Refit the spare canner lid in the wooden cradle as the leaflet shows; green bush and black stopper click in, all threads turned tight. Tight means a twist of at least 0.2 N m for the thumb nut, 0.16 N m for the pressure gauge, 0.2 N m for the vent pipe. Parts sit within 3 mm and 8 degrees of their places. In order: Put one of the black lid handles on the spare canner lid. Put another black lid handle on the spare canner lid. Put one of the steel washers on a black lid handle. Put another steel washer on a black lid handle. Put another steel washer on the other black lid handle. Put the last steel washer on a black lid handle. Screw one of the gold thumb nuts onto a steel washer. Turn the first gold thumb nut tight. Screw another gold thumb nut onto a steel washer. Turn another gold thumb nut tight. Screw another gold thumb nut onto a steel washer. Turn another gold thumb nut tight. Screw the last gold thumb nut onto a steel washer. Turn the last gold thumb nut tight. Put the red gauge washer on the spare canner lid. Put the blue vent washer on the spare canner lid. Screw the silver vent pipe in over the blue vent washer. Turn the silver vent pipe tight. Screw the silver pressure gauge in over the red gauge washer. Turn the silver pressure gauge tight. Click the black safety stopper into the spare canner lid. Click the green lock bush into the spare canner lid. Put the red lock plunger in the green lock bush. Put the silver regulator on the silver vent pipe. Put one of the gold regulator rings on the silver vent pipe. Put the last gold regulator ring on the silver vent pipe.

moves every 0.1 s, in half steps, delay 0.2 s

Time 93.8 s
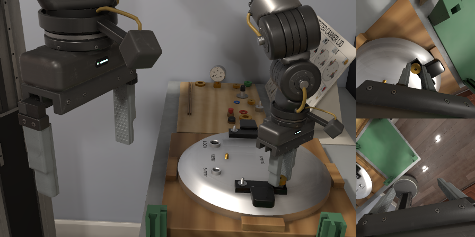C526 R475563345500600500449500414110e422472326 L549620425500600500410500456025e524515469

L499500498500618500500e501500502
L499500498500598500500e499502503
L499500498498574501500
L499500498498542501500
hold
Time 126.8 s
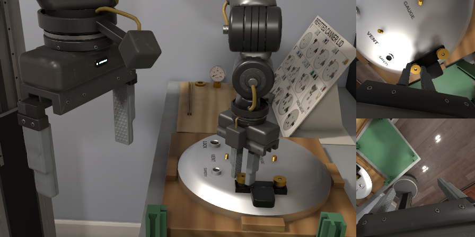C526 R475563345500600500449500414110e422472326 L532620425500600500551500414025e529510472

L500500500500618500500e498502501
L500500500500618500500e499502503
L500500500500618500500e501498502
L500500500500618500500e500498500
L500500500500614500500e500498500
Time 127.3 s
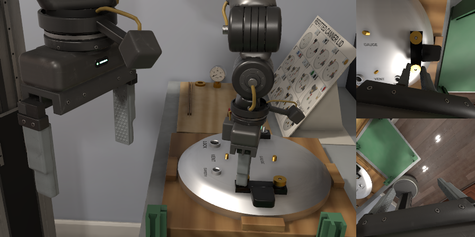C526 R475563345500600500449500414110e422471326 L532620425500600500454500411025e529510472

L500500500500588500500
L500500500500560500500e500498500
L500500500500544500500
L500500500500540500500e499502503
L500500500500538500500
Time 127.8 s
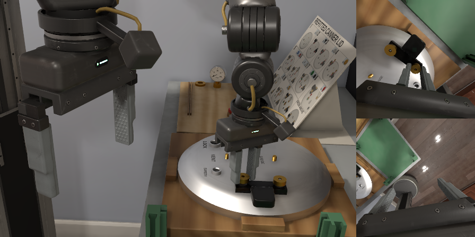C526 R475563345500600500449500414110e422472326 L532620425500600500405500468025e529509471

L500500500500544500500e500504504
L500500500500570500500e501504506
L500500500500596500500e501500502
L500500500500612500500e500498500
L500500500500614500500e500500500
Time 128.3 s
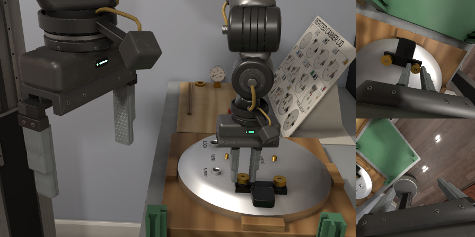C526 R475563345500600500449500414110e422471326 L532620425500600500403500523025e529510472

L500500500500596500500e500502504
L500500500500570500500
L500500500500542500500
hold
hold
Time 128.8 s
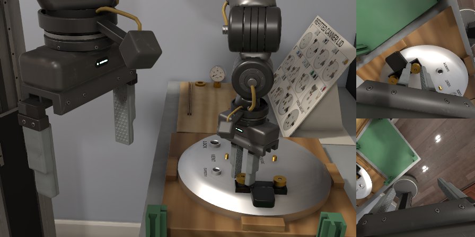C526 R475563345500600500449500414110e422471326 L532620425500600500440500580025e529509471

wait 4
L500502500
hold
hold
L500502500500500500510
L500502500500500500509
hold
hold
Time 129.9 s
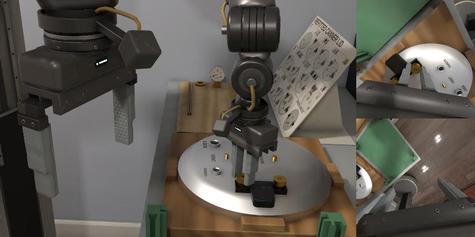C526 R475563345500600500449500414110e422471326 L532620425500600500443500582025e529509471

hold
hold
L500498500500488500500
L501498502500466500500
L501500502500436500500
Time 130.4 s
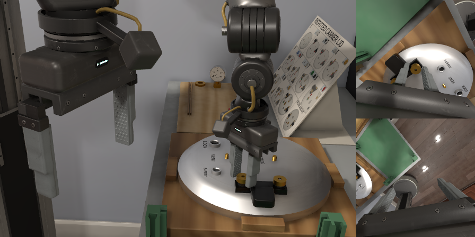C526 R475563345500600500449500414110e422471326 L532620425500600500441500581034e528509471

L499500503500408500500
L498500501500390500500
L500500500500384500500
L500500500500382500500
L501500502500380500500
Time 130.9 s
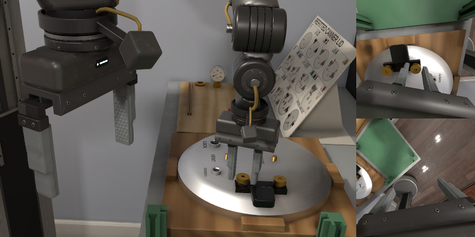C526 R475563345500600500449500414110e422471326 L532620425500600500400500507034e529515475

L501500502500382500500
L500500500500382500500
L500500500500382500500
L498502501500380500500
L498500501500382500500
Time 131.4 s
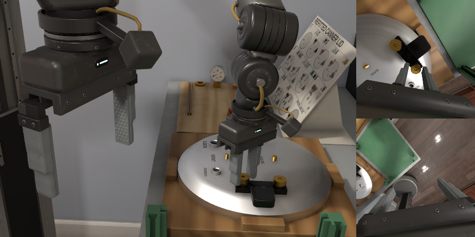C526 R475563345500600500449500414110e422471326 L532620425500600500434500425034e528522479

L500500500500382500500
L500500500500382500500
L500500500500382500500
L500500500502382499500
L500500500501382502500
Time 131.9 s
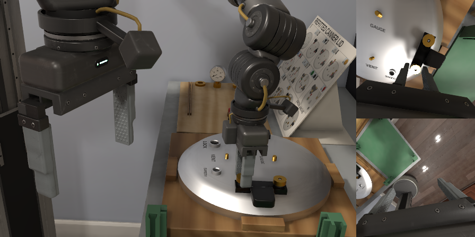C526 R475563345500600500449500414110e422471326 L532620426500600500529500404034e525529482

L497500499500380500500
L499500503500382500500
L500500500500382500500
L500500500500382500500
L500500500500384500500
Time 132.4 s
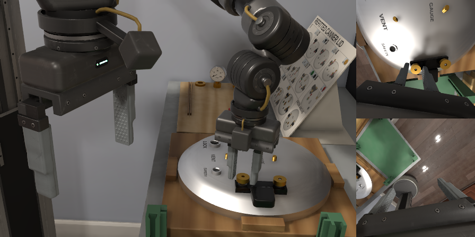C526 R475563345500600500449500414110e422471326 L532620426500600500597500476034e522534483

L500500500500382500500
L500500500500380500500
L498500501500380500500
L499502503500394500500
L500500500500416500500
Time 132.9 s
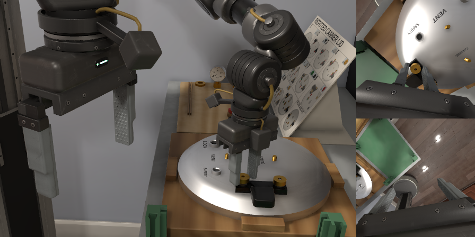C526 R475563345500600500449500414110e422471326 L532620426500600500565500576034e518539484

L500500500500446500481
L500498500500474500500
L500500500
hold
L501500502500514500500
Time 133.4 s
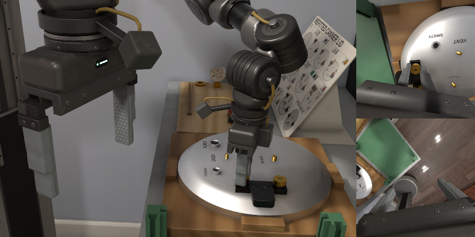C526 R475563345500600500449500414110e422471326 L532620425500600500536500593025e517542485

L501500502500534500500
L500500500500564500500e514482496
L500500500500592500500
L500500500500610500500
L500500500500618500500
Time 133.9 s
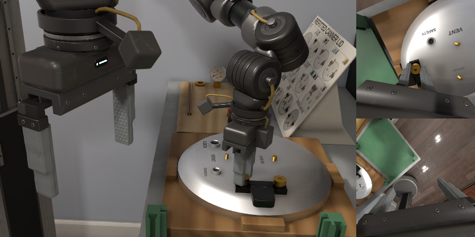C526 R475563345500600500449500414110e422471326 L532620426500600500570500572025e519539484

L500500500500602500500
L500500500500572500500
L500500500500550500500
L500500500500542500500
L500500500500540500500
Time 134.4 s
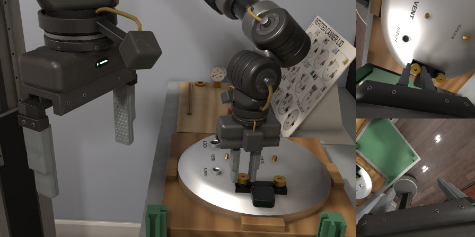C526 R475563345500600500449500414110e422471326 L532620426500600500600500504025e521535483

L500500500500538500500
L500500500500554500500
L500500500500584500500
L500500500500606500500
L500500500500616500500
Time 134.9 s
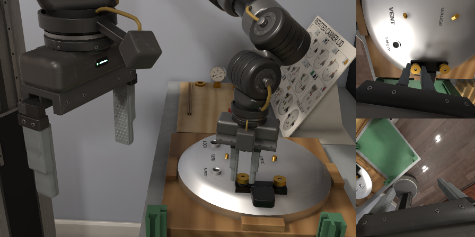C526 R475563345500600500449500414110e422471326 L532620426500600500591500459025e523533482

L500500500500618500500
L500500500500620500500
L500500500500618500500
L500500500498618501500
L500500500498618501500
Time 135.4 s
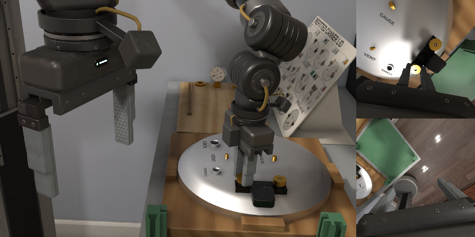C526 R475563345500600500449500414110e422471326 L532620426500600500513500401025e525527480

L500500500500618500500
L500500500500618500500
L500500500500618500500
L500500500500618500500
L500500500498620501500
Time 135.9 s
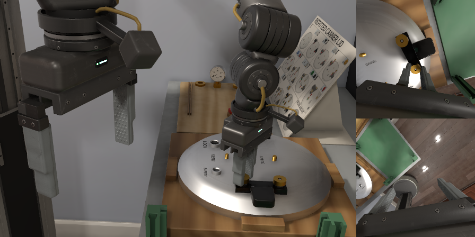C526 R475563345500600500449500414110e422471326 L532620425500600500417500445025e527522478

L500500500498602501500
L501500502500574500500
L501500502500550500500
L501500502500540500500
L501500502500538500500
